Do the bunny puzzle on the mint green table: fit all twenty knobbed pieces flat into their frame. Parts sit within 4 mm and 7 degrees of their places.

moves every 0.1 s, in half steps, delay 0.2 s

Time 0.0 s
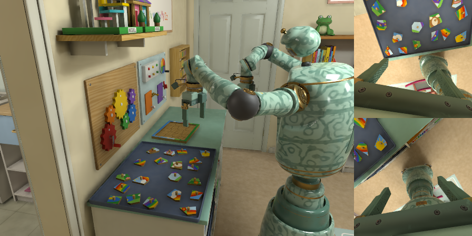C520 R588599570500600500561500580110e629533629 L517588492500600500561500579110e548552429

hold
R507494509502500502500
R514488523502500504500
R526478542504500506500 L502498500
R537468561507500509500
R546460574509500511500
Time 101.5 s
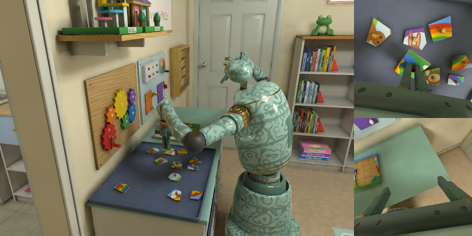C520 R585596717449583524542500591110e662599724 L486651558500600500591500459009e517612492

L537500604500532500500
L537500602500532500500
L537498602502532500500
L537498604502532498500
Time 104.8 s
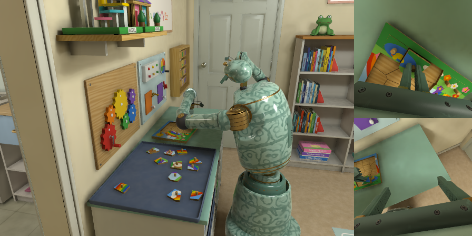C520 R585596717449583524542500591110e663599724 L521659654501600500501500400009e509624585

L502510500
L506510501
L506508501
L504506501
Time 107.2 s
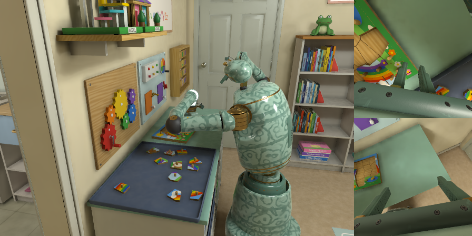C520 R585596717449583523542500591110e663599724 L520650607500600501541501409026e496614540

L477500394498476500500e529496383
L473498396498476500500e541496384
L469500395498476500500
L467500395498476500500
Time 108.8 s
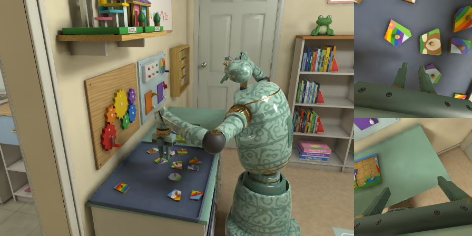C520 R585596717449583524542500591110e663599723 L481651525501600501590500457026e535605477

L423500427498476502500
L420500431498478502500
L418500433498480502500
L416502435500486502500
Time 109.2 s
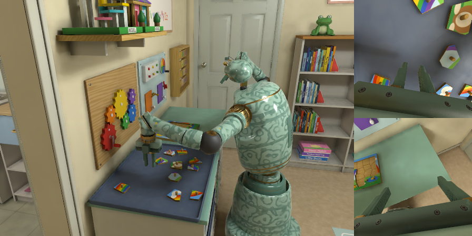C520 R585596717449583524542500591110e663599723 L465651509501600501597499474026e532607479

L417506439
L426510450
L438514462e443498563
L455520472
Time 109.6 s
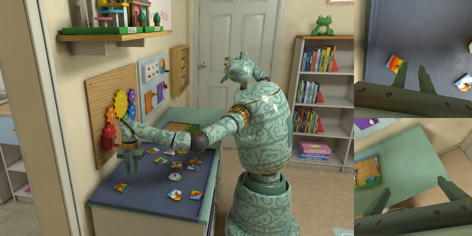C520 R585596717449583524542500591110e663599723 L447652494501600502598499483026e520611489

L470520482
L485512494
L494504501498500502500
L498500502
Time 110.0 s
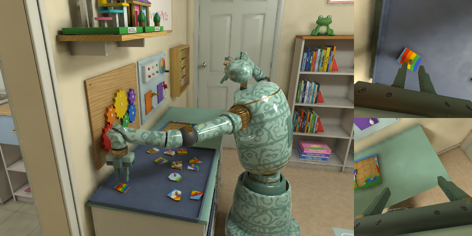C520 R585596717449583524542500591110e663599723 L438656489500600501598500483026e509610502

hold
hold
hold
hold
hold
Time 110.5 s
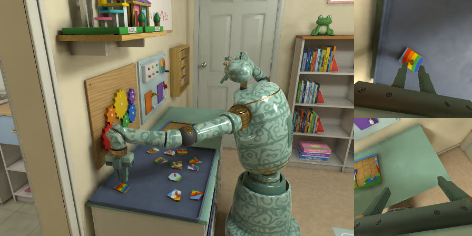C520 R585596717449583524542500591110e663599723 L438656489500600500598500483026e509610502

L502498502
hold
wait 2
L498514498
L496530498
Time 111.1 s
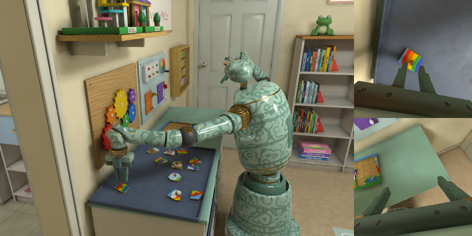C520 R585596717449583524542500591110e663599723 L438656489500600500598500483026e509610502

L496532498
L498526500
L500516500
L500508500
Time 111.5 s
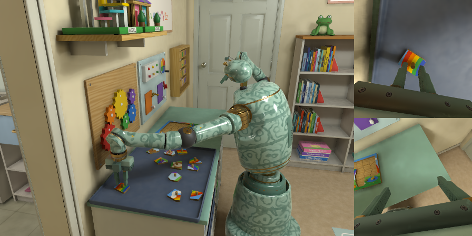C520 R585596717449583524542500591110e663599723 L437661489500600500598500483026e508612503

hold
hold
L502498498500500500474
hold
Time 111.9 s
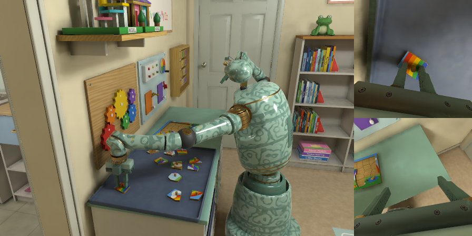C520 R585596717449583524542500591110e663599723 L437664489500600500598500483026e508613503

hold
hold
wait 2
L502482500500498500500
L507464505500496500500
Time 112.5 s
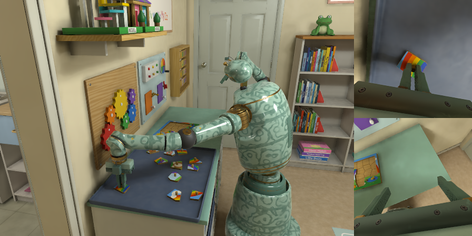C520 R585596717449583524542500591110e663599723 L437664489500600500598500483009e508613503

L526452517500490500500
L550450533500486500500
L571460545500486500500
L583474557502486498500
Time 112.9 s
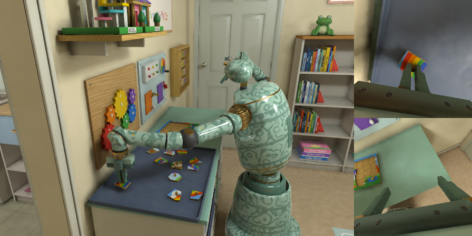C520 R585596717449583524542500591110e663599723 L439657491500600500599500487009e511612499

L588486564502486496500
L588494568502486496500
L585500572504486499500
L581500575504488499500
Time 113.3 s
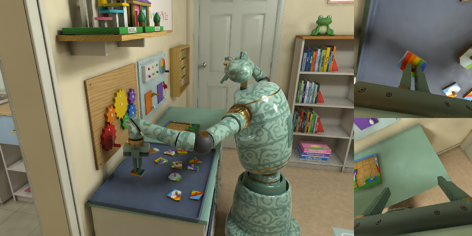C520 R585596717449583524542500591110e663599723 L459651504499600499600501499009e529608481

L579500579502490498500
L574500582502490498500
L570500586502490498500
L567500589502492498500
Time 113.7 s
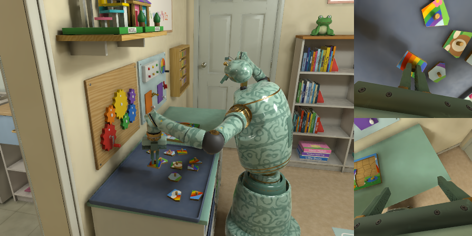C520 R585596717449583524542500591110e663599723 L474651518499600500600501507009e535605478

L561500591500494498500
L554500596500494498500
L548500599502494498500e444520539
L543500602502496498500e435516552
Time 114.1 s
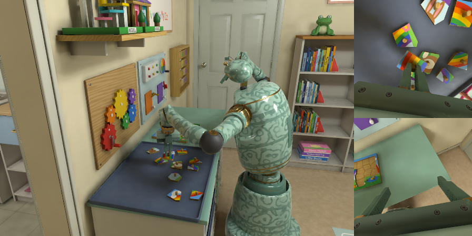C520 R585596717449583524542500591110e663599723 L490651540499600499599501514009e529608481

L537498604502496500500
L531500605
L523500606
L516498607
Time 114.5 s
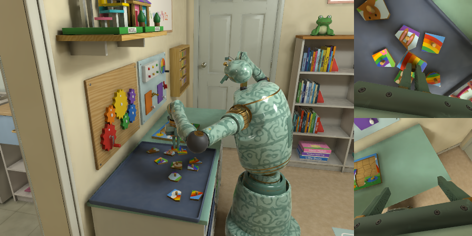C520 R585596717449583524542500591110e662600724 L499651559500600500599500517009e518611491

L508498608
L502500609
L496500608
L490498608
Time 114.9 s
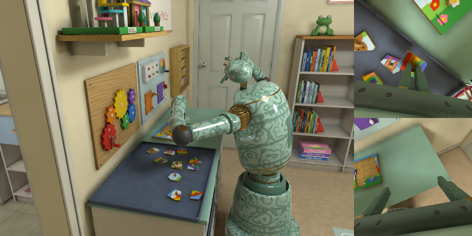C520 R585596717449583524542500591110e662600724 L502651583500600500599500517009e503612512

L484498607502504500500e480508604
L480500606e488512605
L474500606502504502500e497510602
L468498603502506502500
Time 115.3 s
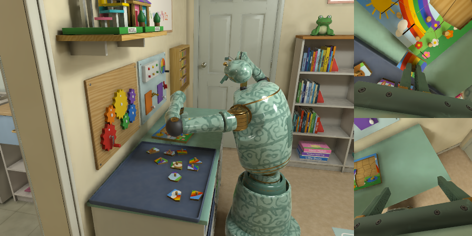C520 R585596717449583524542500591110e662599724 L500651610501600499599499515009e496612542

L465500602502508500500
L461502602504508501500
L457506597504508502500
L458508591502508502500
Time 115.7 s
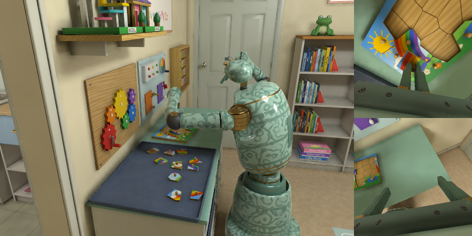C520 R585596717449583524542500591110e663599724 L494651633501600499599499511009e498613565

L462514576502510502500
L468522558502510502500
L479526534502508502500
L491528511
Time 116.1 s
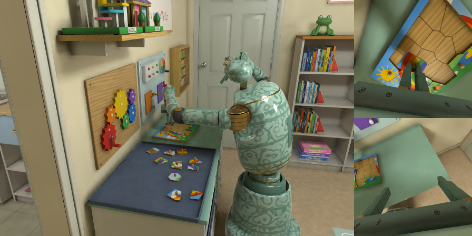C520 R585596717449583524542500591110e663599724 L486653652501600500600499504009e507614585

L496518499
hold
L500500498
hold
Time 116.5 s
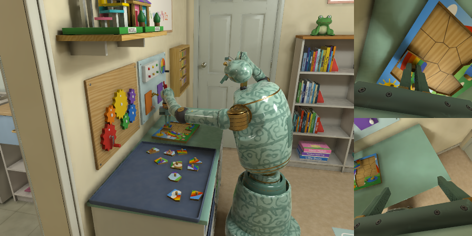C520 R585596717449583524542500591110e663599723 L484658654500600500600500502009e508616587

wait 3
L500500498
hold
L500498498
hold
hold
L500504498
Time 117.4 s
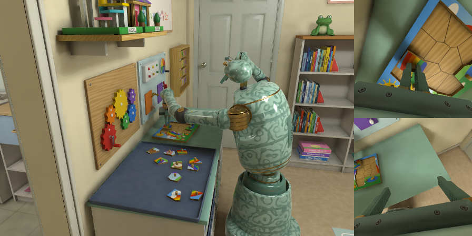C520 R585596717449583524542500591110e663599724 L484658654500600500600500502009e508616586

L500508498
L500510498
L500510498
L498510498
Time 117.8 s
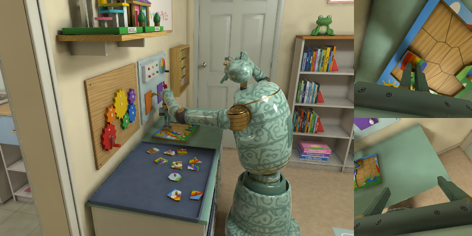C520 R585596717449583524542500591110e663599724 L484660654500600500600500502009e508617586

L496510499
L498508500
L500506498
hold
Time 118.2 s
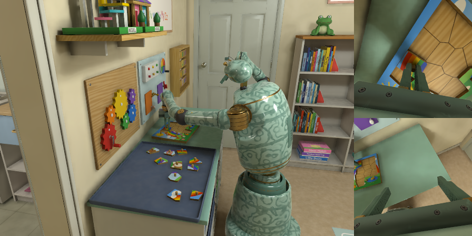C520 R585596717449583524542500591110e663599724 L483662654500600500600500502009e508618586

hold
hold
L500500500500500500517
hold
hold
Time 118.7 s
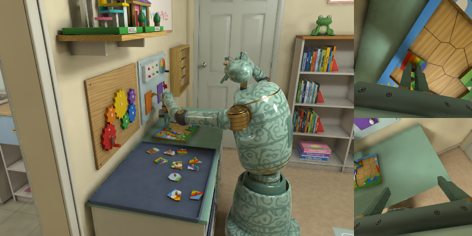C520 R585596717449583524542500591110e663599724 L483663654500600500600500502015e508619586

hold
L502488500
L502472500
L506458499
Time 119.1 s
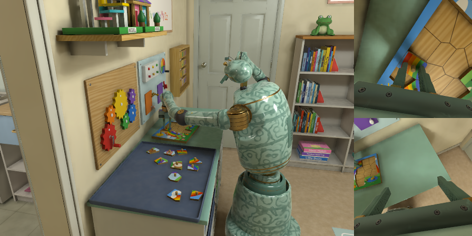C520 R585596717449583524542500591110e663599724 L483662654500600500600500502026e508618586

L515448496
L519454494
L521470493
L519486494
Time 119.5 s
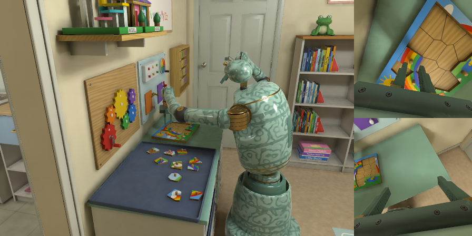C520 R585596717449583524542500591110e663599724 L486652653500600500600500502026e507613585

hold
hold
hold
B500497501
B499490506
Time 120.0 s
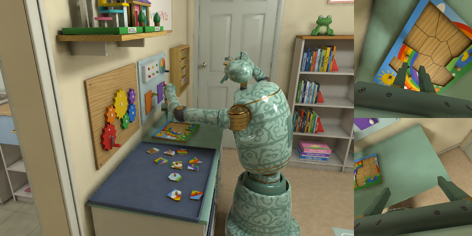C520 R585596717449583524542500591110e663599724 L488651653500600500600500502026e506612584

B498480512
B497469517
B497460522
B496455526
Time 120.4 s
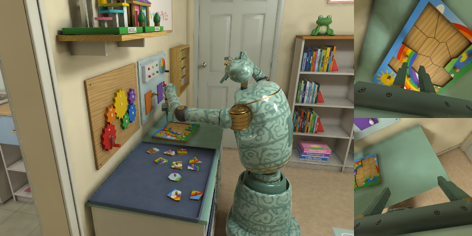C520 R585596721448583522540500592110e662599732 L489651654501600500600499504026e510612587

B496452528
L502498498 B496450528
B496452527
B496456525
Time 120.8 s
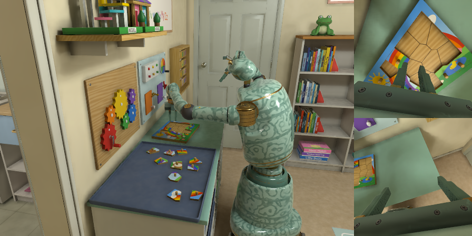C520 R584596732447583519533500594110e661599747 L494651659500600500599499511026e518612593

B497463521
B498472516
B498481510
B499491505
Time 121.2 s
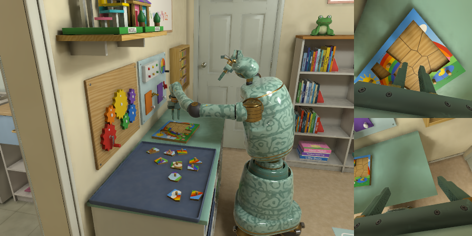C520 R583596747445583514525500597110e657599768 L499651667500600500598500519026e528612602

hold
hold
hold
hold
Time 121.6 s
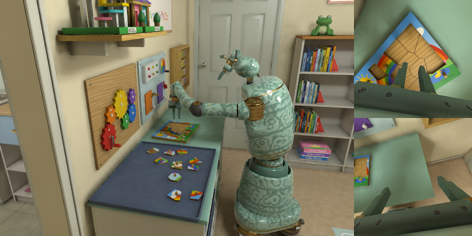C520 R582596749445583513524500597110e657599770 L499651668500600500598500521026e529612603

hold
hold
L498498480
L495498458500498500500
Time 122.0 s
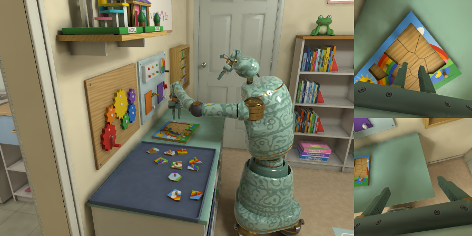C520 R582596749445583513524500597110e657599770 L499651667500600500598500520026e529612603

L490500434
L487500413
L487498401500498500500
L485498394
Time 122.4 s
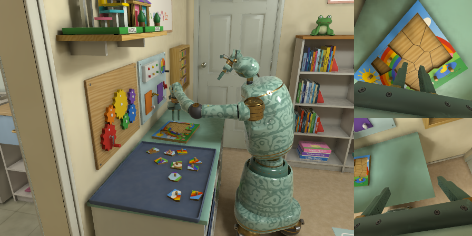C520 R582596749445583513524500597110e657599770 L497651657500600500598500521026e526613589

L484498389499498497500e501508408
L484498389499498497500e508510412
L483498391498498499500
L484498389
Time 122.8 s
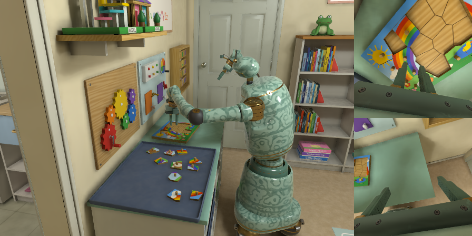C520 R582596749445583513524500597110e657599770 L494650636500600501597500523026e526615573

L483500391498498499500
L483498391
L485498392500498500500e527508431
L485498394500496500500e529510438
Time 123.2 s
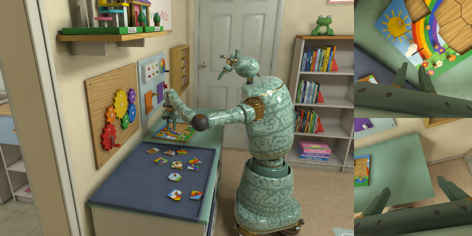C520 R582596749445583513524500597110e657599770 L489650609500600500597500524026e531615550

L483498393e529504444
L483498391498498499500e530502449
L483498391
L483500393500498500500
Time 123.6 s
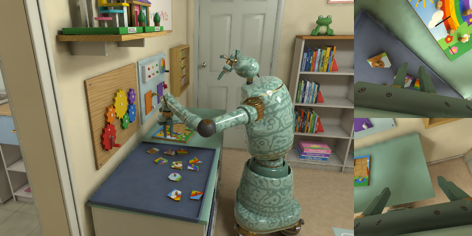C520 R582596749445583513524500597110e657600770 L485650585500600500597500526026e538617537

L485500394
L486502396498498499500
L487508407
L487516424497498501500
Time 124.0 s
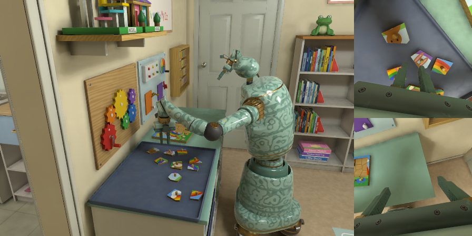C520 R582596749445583513524500597110e657600770 L482650564500600501596500527026e543617531

L491522444
L496522467500498500500
L499512485
L499504496
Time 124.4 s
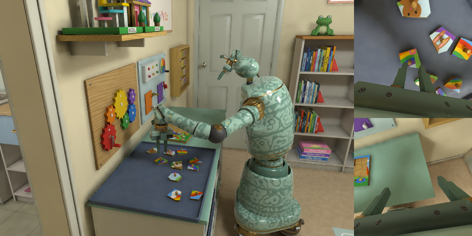C520 R582596749445583513524500597110e657600770 L478655546500600500596500528026e546619527

hold
hold
hold
hold
L501498503
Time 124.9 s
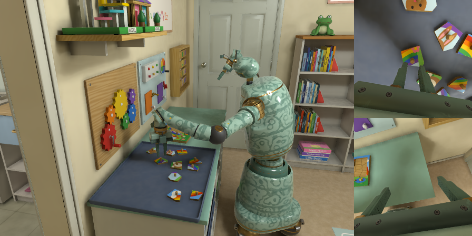C520 R582596749445583513524500597110e657600770 L478656545500600500596500529026e546619527

hold
hold
hold
L497516501
L493532502e499524510
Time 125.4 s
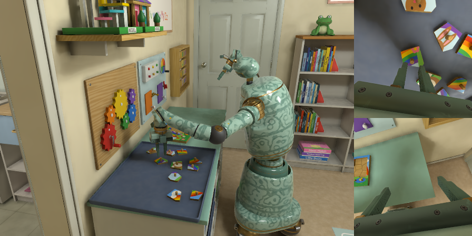C520 R582596749445583513524500597110e657600770 L478656545500600500596500529026e546619527

L495534503
L500526500
L500516500499500502500
L500508500
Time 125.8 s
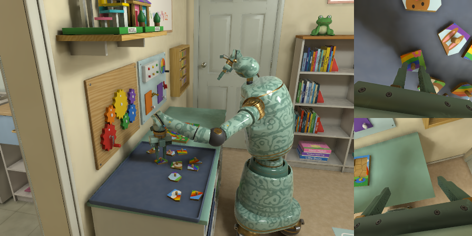C520 R582596749445583513524500597110e657599770 L477663546500600500596500529026e546624528

hold
hold
L503500499500500500474
hold
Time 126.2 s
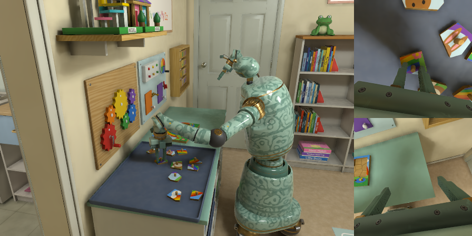C520 R582596749445583513524500597110e657599770 L477664546500600500596501529026e546624528

hold
hold
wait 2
L500482500500502500500
L502464507500506500500
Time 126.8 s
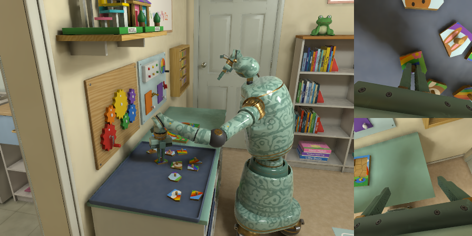C520 R582596749445583513524500597110e657599770 L477664546500600500596500529009e546624528

L510450528500514500500
L517446552500522500500
L522456575500524500500
L527472591501526498500
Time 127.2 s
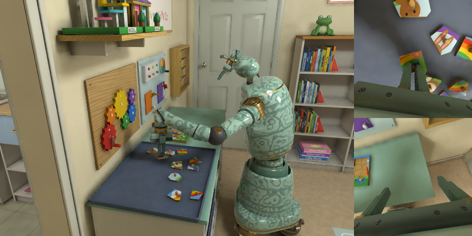C520 R582596749445583513524500597110e657599770 L479656550499600499598501521009e546621528

L531486599501526498500
L531494603501526498500
L529498602501526498500
L529502602501524498500
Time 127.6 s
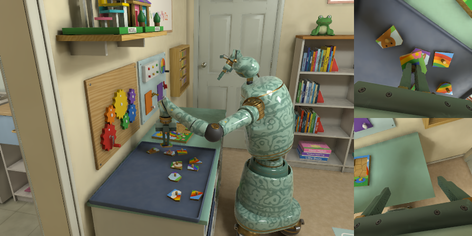C520 R582596749445583513524500597110e657599770 L485650573499600499600501499009e541618532

L529502602502524501500
L532500601502526501500
L532498601500526500500
L530498601500526500500
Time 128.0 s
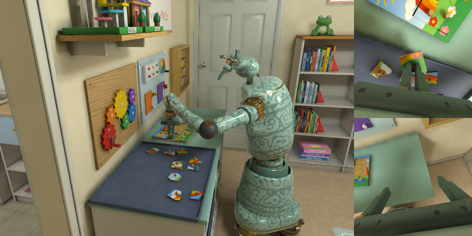C520 R582596749445583513524500597110e657599770 L491651593499600499598501483009e537618539

L529500602501526498500
L530500601503524499500
L530500601502524501500
L528500600500526500500e482490574
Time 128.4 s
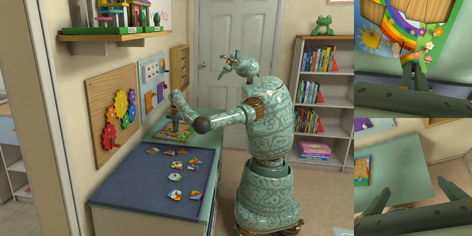C520 R582596749445583514524500597110e657599770 L498651615500600499593500463009e531617552

L528498600500526500500e484490579
L530498601502526501500e489500583
L530500601502524501500e496504587
L528500600502524501500e501504591
